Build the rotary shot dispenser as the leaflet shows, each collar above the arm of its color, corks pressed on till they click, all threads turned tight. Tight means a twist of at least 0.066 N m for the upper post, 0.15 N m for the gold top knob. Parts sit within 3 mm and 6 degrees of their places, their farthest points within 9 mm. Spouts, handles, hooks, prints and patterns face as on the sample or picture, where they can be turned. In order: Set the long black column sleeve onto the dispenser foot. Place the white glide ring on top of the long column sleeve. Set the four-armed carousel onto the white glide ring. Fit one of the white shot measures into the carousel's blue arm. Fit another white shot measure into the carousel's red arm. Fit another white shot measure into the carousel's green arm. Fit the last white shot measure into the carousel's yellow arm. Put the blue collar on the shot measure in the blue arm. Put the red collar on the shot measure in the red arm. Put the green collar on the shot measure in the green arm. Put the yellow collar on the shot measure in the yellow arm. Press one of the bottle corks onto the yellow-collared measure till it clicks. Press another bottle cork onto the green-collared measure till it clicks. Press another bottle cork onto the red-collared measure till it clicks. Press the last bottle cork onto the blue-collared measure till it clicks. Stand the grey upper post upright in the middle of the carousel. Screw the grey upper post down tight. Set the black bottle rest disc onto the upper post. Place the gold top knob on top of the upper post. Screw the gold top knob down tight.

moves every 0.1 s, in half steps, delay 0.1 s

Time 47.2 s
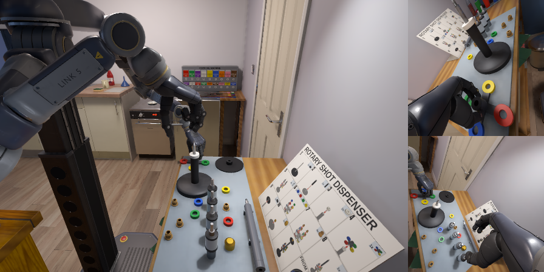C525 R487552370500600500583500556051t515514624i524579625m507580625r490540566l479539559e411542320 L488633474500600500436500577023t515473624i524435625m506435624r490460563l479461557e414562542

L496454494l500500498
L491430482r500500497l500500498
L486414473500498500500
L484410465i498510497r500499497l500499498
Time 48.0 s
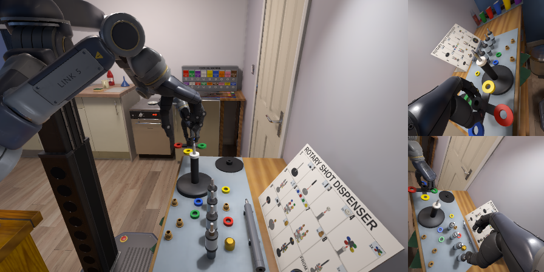C525 R487552370500600500583500556051t515514624i524579625m507580625r490540566l479539559e411542320 L483602462500600500434500576023t515473624i524435625m507436624r490459558l478460552e417562542

L485418441498496500500
L487420439500496500500r500499499l500499499
L494424434500496500500e597492452
L504430430500496500500e609478448
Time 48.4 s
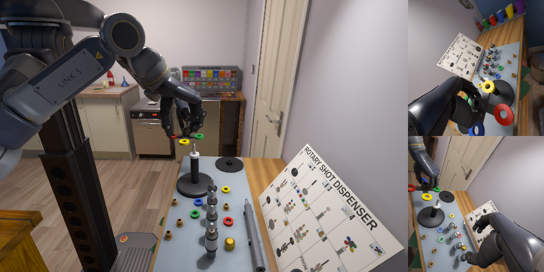C525 R487552370500600500583500556051t515514624i524579625m507580625r490540566l479539559e411542320 L481584448500600500432500574023t515473624i524435625m506436625r490458557l478458551e430564534

L516444429500496500500e603472442
L528464430500496500500e585472441
L535486442e559478451
L534508458498498498500e532488466
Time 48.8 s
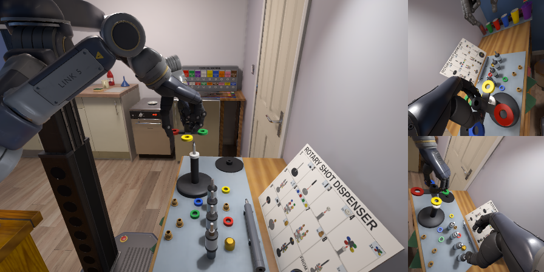C525 R487552369500600500583500556051t515514624i524579625m507580625r490540566l479539559e411542320 L486574433499600500430499571023t515473624i524435625m506436625r490458556l478458551e452559522

L525520475498498498500
L510520491
L500514502
hold
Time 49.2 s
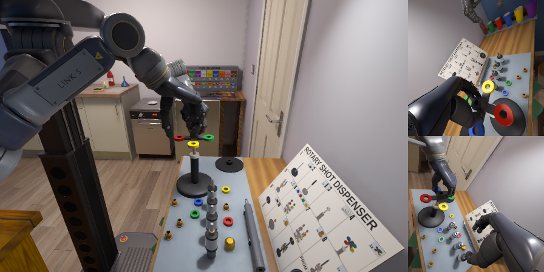C525 R487552369500600500583500556051t515514624i524579625m507580625r490540566l479539559e411542320 L491578428500600500429500571023t515473624i524435625m506436625r490458556l478458551e456558517

hold
L498500502
hold
L498504502
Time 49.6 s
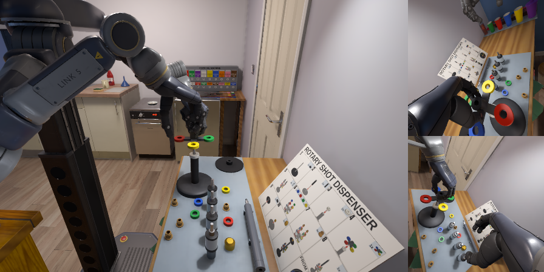C525 R487552369500600500583500556051t515514624i524579625m507580625r490540566l479539559e411542320 L491579428500600500429500571023t515473624i524435625m506436625r490458556l478458551e455558517

L496512504
L496518506
L496522504
L496532502
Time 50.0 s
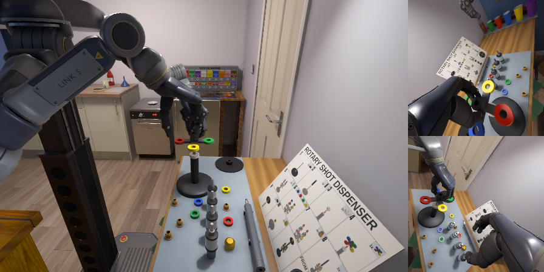C525 R487552369500600500583500556051t515514624i524579625m507580625r490540566l479539559e411542320 L491582429500600500429500571023t515473624i524435625m506436625r490458556l478458551e453560518

L498546502500502500500
L498548502500504500500
L498542502
L498528502e490504505
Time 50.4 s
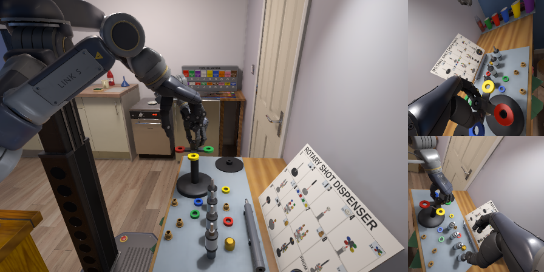C525 R487552369500600500583500556051t515514624i524579625m507580625r490540566l479539559e411542320 L491592429500600500431500572023t515473624i524435625m506436625r490458556l478458551e448564518

hold
hold
L498500502500502500500
hold
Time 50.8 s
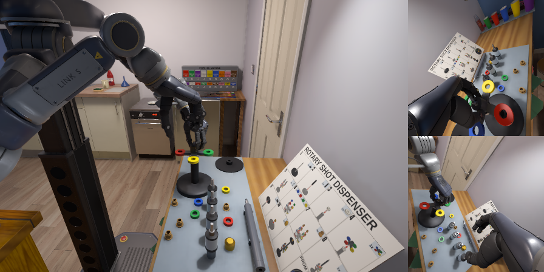C525 R487552369500600500583500556051t515514624i524579625m507580625r490540566l479539559e411542320 L491594429500600500431500572023t515473624i524435625m506436625r490458556l478458551e447564519

hold
R503500510t500503500i500498500m500498500 Lt501490498i499505499m500504499
R507504518t500509499i499496500m500496499r500500498l500500499 L498498502t499500500i500501500m500501500
R518526529t500504500i500498500m500498500r499500500l501500500 L498482502t500501500i500498500m500499500
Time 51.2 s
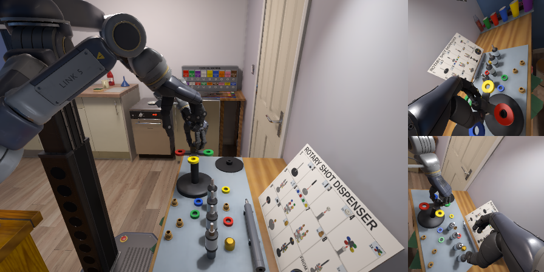C525 R488552370500600500583500556049t515515624i524579625m507579625r490540566l479539559e412542320 L491594429500600500431500573024t516474624i524435625m506436625r490458556l478458551e447564519

R526552541t500499500i500501500 L498462504t500502500i500497500m500497500
R531574550i500501500r500500501l500500501 L497440518500498500500t500503500i500496500m500496500
R533584552i500501500m500501500e520538529 L496424534500496500500t500507500i500492500m500491500r500501502l500501501
R533588552e518536529 L495424560500492500500i500492500m500491500r500503503l501502505
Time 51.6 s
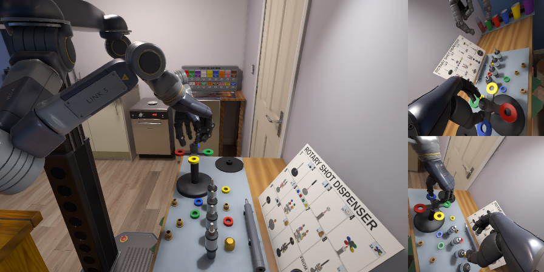C525 R494565379500600500583500556046t515516624i524578625m507578625r490540566l479539560e416548324 L491585431500600500430500572030t515477624i524431625m506432625r490458556l478458551e450562520

R531590552e518538533 L495432582500490500500r500501506l500501503
R531590550e516538535 L495444594500490500500r500501504l501502506
R531592546e514536537 L496452600500490500500r500500503
R526596543e510536537 L496456602500490500500r500500502
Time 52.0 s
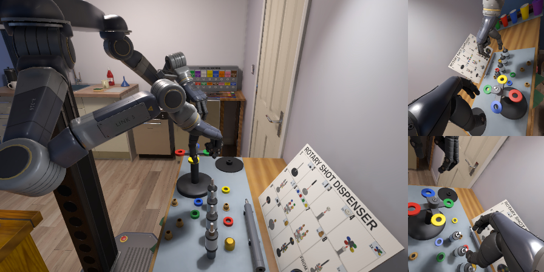C525 R502585390500600500583500556047t515516624i524578625m507578625r490540566l478539560e420556331 L490571449501600499425501567043t515482624i524424625m506424625r490460562l478460556e447558529

R524598537e508534538 L496456602500490502500r500500502l500500502
R520594529e504530534 L496454600502490502500r500500502
R513588519e500526530 L498452598502492500500r500500502
R507566510e497518520 L497452590500494500500r500500502
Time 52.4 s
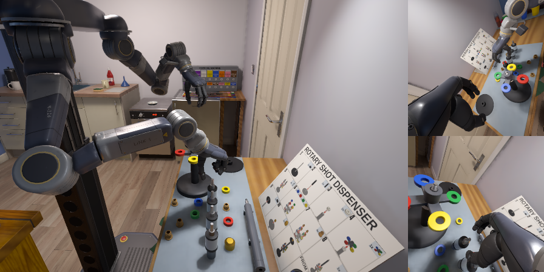C525 R507606397499600500583500556048t515516624i524578625m507578625r490540566l478539560e422563339 L490561471500600500421500561044t515483624i524424625m506424625r490460564l478461559e437556540

R500540504 L496454578
R498518502 L497464556
L496476534
L497488514502498500500
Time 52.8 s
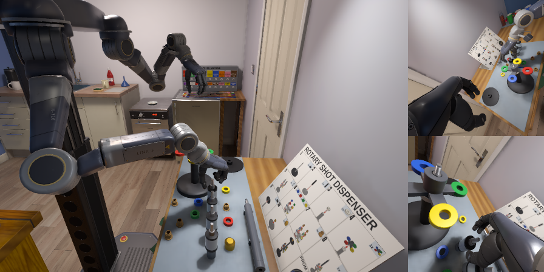C525 R508614399500600500583500556048t515516624i524578625m507578625r490540566l478539560e421566342 L489552486500600499419501559044t515483624i524424625m506424625r490460566l478461559e431552546

hold
hold
R498498498
L498500500
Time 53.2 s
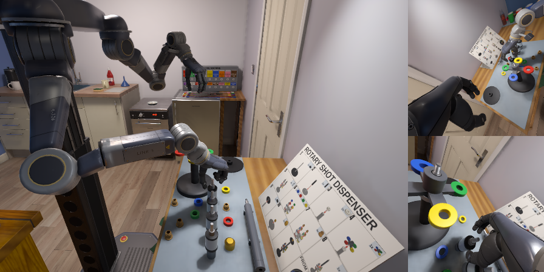C525 R508614398500600500583500556048t515516624i524578625m507578625r490540566l478539560e421566342 L489551487500600500419500559044t515483624i524424625m506424625r490460566l478461559e431551547

hold
hold
R498498498
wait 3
R498514500
R498528498
R498532498500502500500
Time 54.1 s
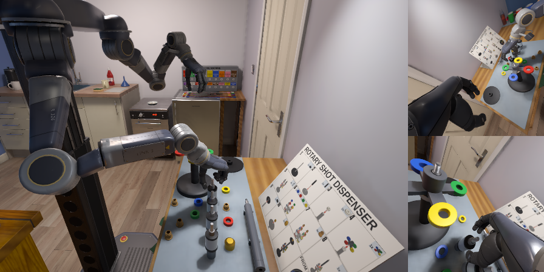C525 R508615398500600500583500556048t515516624i524578625m507578625r490540566l478539560e420566342 L489551487500600500419500559044t515483624i524424625m506424625r490460566l478461559e431551547

R498528500
R496516500
R496504500
hold
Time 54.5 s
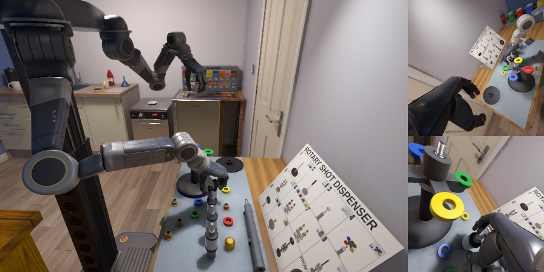C525 R508621398500600500583500556048t515516624i524578625m507578625r490540566l478539560e419568344 L489551487500600500419500559044t515483624i524424625m506424625r490460566l478461559e431551547

hold
Rt500505500i500495500m500495500
hold
Rt500505500i500495500m500495500
Rt500504500i500495500m500495500
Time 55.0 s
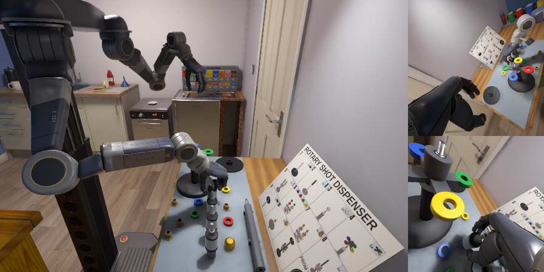C525 R508621398500600500583500556040t515519624i524574625m507574625r490540566l478539560e419568344 L489551487500600500419500559044t515483624i524424625m506424625r490460566l478461559e431551547

Rt500504500i500495500m500495500
Rt500504500i500495500m500495500
Rt500504500i500495500m500495500
Rt500499500i500495500m500495500
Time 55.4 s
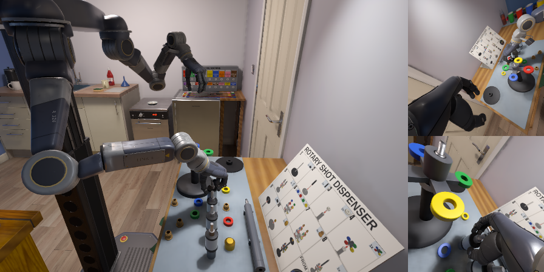C525 R508621398500600500583500556031t515523624i524569625m507569625r490540566l478539560e419568344 L489551487500600500419500559044t515483624i524424625m506424625r490460566l478461559e431551547

Rt500504499i500498499m500498499
Rt501513497i499496499m499496498r500500497l501500498
Rt502522494i499494498m499494497
Ri499492498m499492497r500500497l501500497
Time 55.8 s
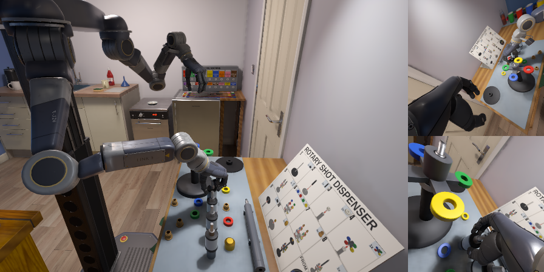C525 R508621398500600500583500556028t515524624i524567625m506568625r490540565l479539559e419568344 L489551487500600500419500559044t515483624i524424625m506424625r490460566l478461559e431551547

R498490500t502520495i499490497m500490497r500500497l501500497
R498472500t501519495r500500497
R498446502r500500497l500500498
R500420504r500500497l500500498e523478479
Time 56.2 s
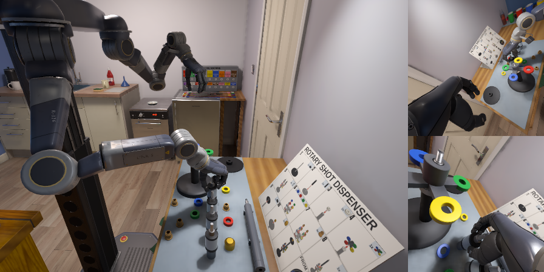C525 R508617398500600500583500556027t515525624i524567625m506568625r490540561l479539556e419567344 L489551487500600500419500559044t515483624i524424625m506424625r490460566l478461559e431551547

R501404514e535472478
R500400530r500501497l500501498e547470485
R498404544500498500500
R497408554
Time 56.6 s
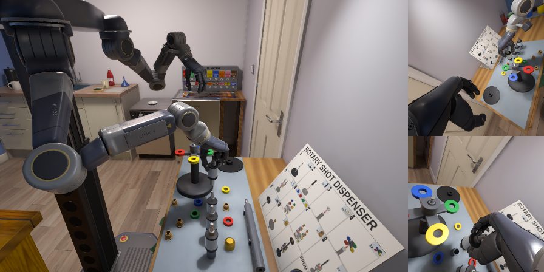C525 R508597403500600500583500556027t515525624i524567625m506568625r491540558l479540553e426562340 L489551487500600500419500559044t515483624i524424625m506424625r490460566l478461559e431551547

R494412564m500490496r499501499l500501498
R488420573
R478432579e571468524
R469444584500498500500r500501499l500501499
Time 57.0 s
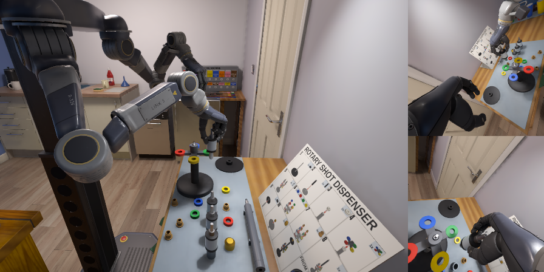C525 R507579418500600500583500556027t515525624i524567625m506567625r490541557l478541551e440556342 L489551487500600500419500558044t515483624i524424625m506424625r490460566l478461559e431551547

R457462587
R443484585
R440506572
R445522551e508514528
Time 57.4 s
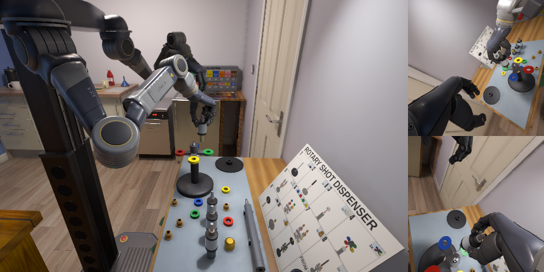C525 R496572436500600500582500557027t515525624i524567625m506567625r490542556l478542551e453552351 L489551487500600500419500559044t515483624i524424625m506424625r490460566l478461559e431551547

R462526528
R480524509
R494518500
hold
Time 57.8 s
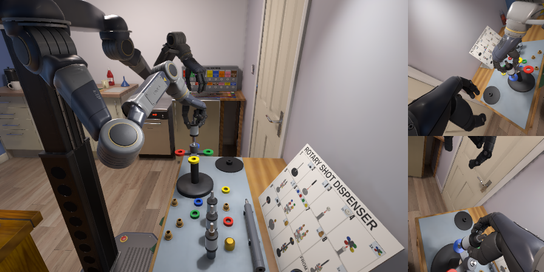C525 R490578442500600500582500557027t515525624i524567625m506567625r490542556l478542551e453556356 L489551488500600500419500559044t515483624i524424625m506424625r490460566l478461559e431551547

hold
hold
R498506498
R498514500
R498518498
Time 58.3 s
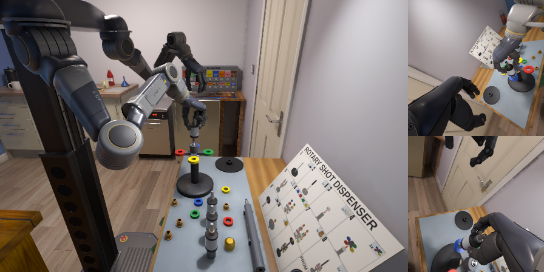C525 R490579442500600500582500557027t515525624i524567625m506567625r490542556l478542551e452556355 L489551487500600500419500559044t515483624i524424625m506424625r490460566l478461559e431551547

R498518498
R498518500
R500518498500502500500
R500518498500504500500
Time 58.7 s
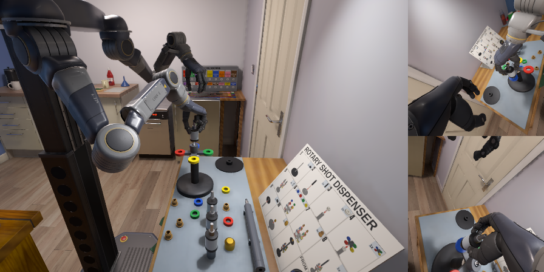C525 R490583442500600500582500557027t515525624i524567625m506567625r490542556l478542551e449558355 L489551487500600500419500559044t515483624i524424625m506424625r490460566l478461559e431551547

R500518498500504500500
R500518498500504500500
R500516498500504500500
R498510500
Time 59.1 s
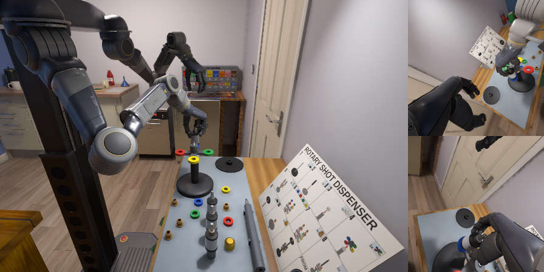C525 R491588442500600500584500555027t515525624i524567625m506567625r490542556l478542551e447560356 L489551487500600500419500559044t515483624i524424625m506424625r490460566l478461559e431551547

hold
hold
hold
hold
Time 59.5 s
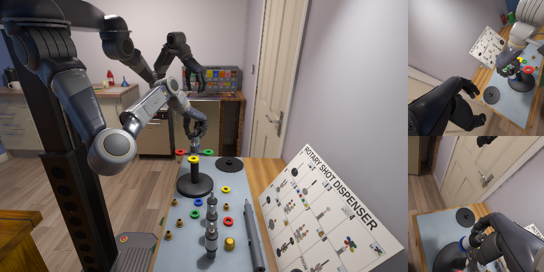C525 R491589442500600500584500554027t515525624i524567625m506567625r490542556l478542551e447561356 L489551487500600500419500559044t515483624i524424625m506424625r490460566l478461559e431551547

hold
R498500496
hold
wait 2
Rt501510498i499495499m500495498
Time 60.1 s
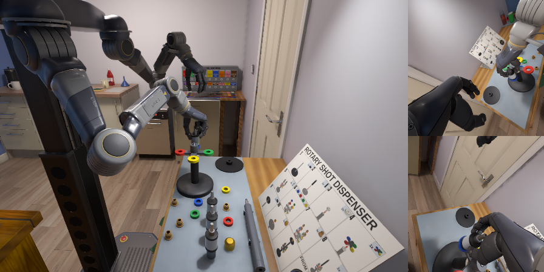C525 R491589442500600500584500554027t515525624i524567625m506567625r490542556l478542551e447561356 L489551488500600500419500559044t515483624i524424625m506424625r490460566l478461559e431551547

Rt500499500i500499500m500499500
Rt500499500i500502500m500501500
Rt500498500i500503500m500503500
Rt500497500i500504500m500504500
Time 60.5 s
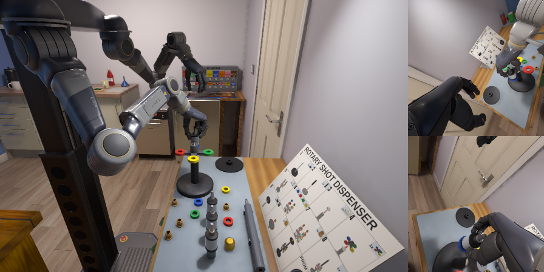C525 R491589442500600500584500554030t515523624i525568625m507569625r490542556l478542551e447561356 L489551488500600500419500559044t515483624i524424625m506424625r490460566l478461559e431551547

Rt500492500i500508500m500509500r500499502l500499501
Rt500493500i500508500r500497503l501497503
Ri499506500r500499506l500499504
Rr500499504l500499503
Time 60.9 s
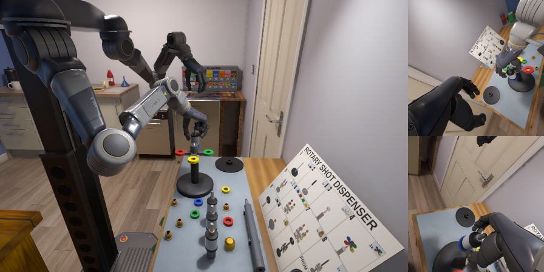C525 R491589442500600500584500554045t515516624i524577625m507577625r490540558l478540552e446561356 L489551487500600500419500559044t515483624i524424625m506424625r490460566l478461559e431551547

Rr500500503l500500506
R498490498r500500502
R498476498r500500502l501499504e514486499
R498464498r500500502l501500501e520482501
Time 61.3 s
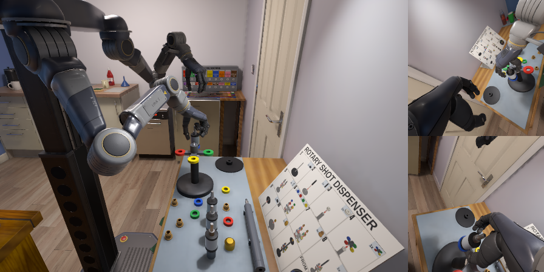C525 R491588442500600500584500554048t515515624i524578625m507578625r490540563l478539558e447561356 L489551487500600500419500559044t515483624i524424625m506424625r490460566l478461559e431551547

R498458498r500500502l501500501e522482501
R501466488r500500502
R506482470
R511502445r500500501
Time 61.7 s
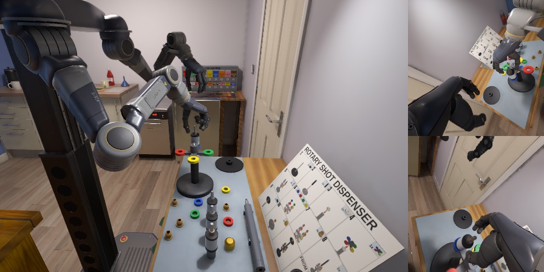C525 R492580440500600500584500554048t515515624i524578625m507578625r490540565l479539560e450557355 L489551488500600500419500559044t515483624i524424625m506424625r490460566l478461559e431551547

R516520425
R519530413e437506443
R523534409
R523538409500498500500
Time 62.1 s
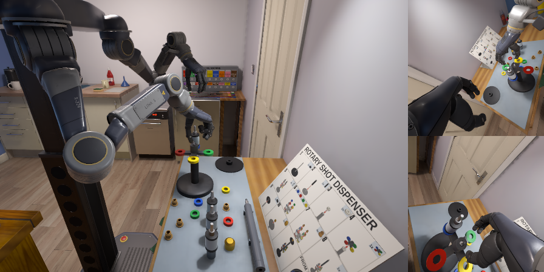C525 R496585424500600500584500554048t515515624i524578625m507578625r490540566l479539560e440559345 L489551487500600500419500559044t515483624i524424625m506424625r490460566l478461559e431551547

R521540413
R521542415500498498500e446496467
R521544415
R521546413
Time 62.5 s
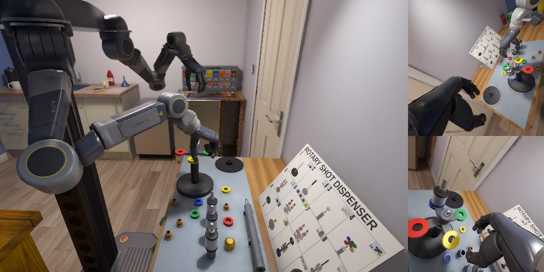C525 R501594405500600500583500555048t515515624i524578625m507578625r490540566l479539560e426559337 L489551487500600500419500559044t515483624i524424625m506424625r490460566l478461559e431551547

R519550417
R518554425500498500500
R516558435
R511554451
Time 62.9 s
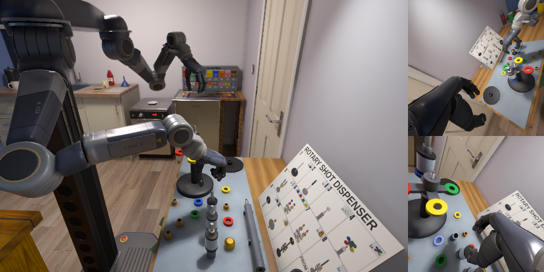C525 R506606387500600500583500556048t515515624i524578625m507578625r490540566l479539560e418558333 L489551487500600500419500559044t515483624i524424625m506424625r490460566l478461559e431551547

R505544474
R499526490
R498510498
hold
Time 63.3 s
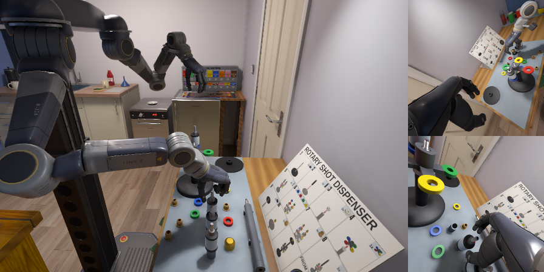C525 R507614382500600500583500556048t515515624i524578625m507578625r490540566l479539560e416560334 L489551487500600500419500559044t515483624i524424625m506424625r490460566l478461559e431551547

hold
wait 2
Re506494496
R498496502
hold
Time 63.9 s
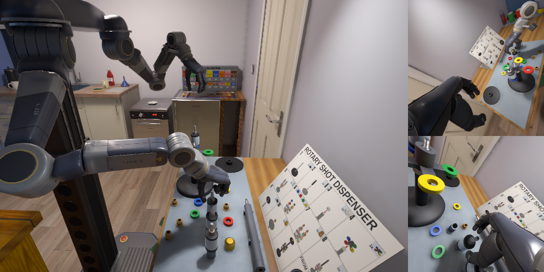C525 R507614382500600500583500556048t515515624i524578625m507578625r490540566l479539560e416559334 L489551487500600500419500559044t515483624i524424625m506424625r490460566l478461559e431551547

hold
hold
R498514500
R496528500
R496532500
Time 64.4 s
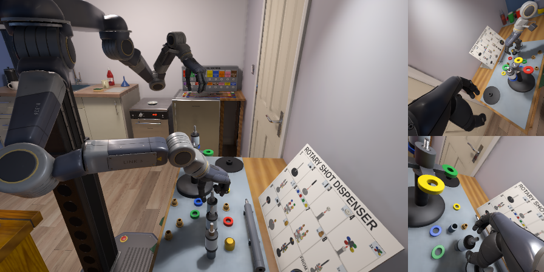C525 R507615382500600500583500556048t515515624i524578625m507578625r490540566l479539560e416559334 L489551487500600500419500559044t515483624i524424625m506424625r490460566l478461559e431551547

R498528500
R498516500
hold
R498500500
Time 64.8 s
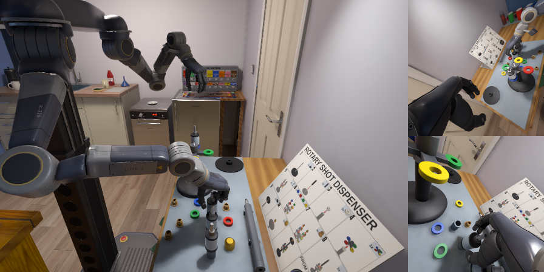C525 R507621382500600500583500556048t515515624i524578625m507578625r490540566l479539560e416561336 L489551487500600500419500559044t515483624i524424625m506424625r490460566l478461559e431551547

hold
Rt500504500i500496500m500496500
Rt500505500i500495500m500495500
Rm500495500
Rt500504500i500495500m500495500
